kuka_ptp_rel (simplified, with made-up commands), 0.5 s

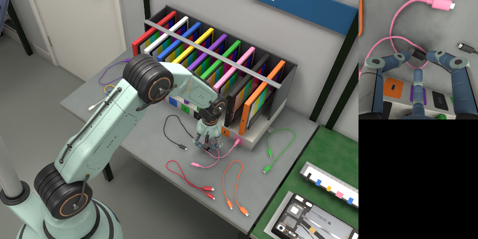R joints 13 42 94 3 36 -101, 506 -122 36, 0 0 -100, 6 100 0, 33, tips 0 -24 146, 21 12 146, -22 12 146. Torso joints 281. Base. Camera -185 -526 1205, 48 38 -79, 61 -79 -1

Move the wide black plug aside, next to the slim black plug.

PTP_REL {A1 -0.05, A2 0.11, A3 0.54, A4 0.04, A5 -0.62, A6 5.87}
GRIP(38.1)
SET_thumb({thumb_x 0.0, thumb_y -2.9, thumb_z 0.0})
SET_index({index_x 1.7, index_y 0.9, index_z -0.5})
SET_middle({middle_x -1.7, middle_y 0.6, middle_z -0.7})
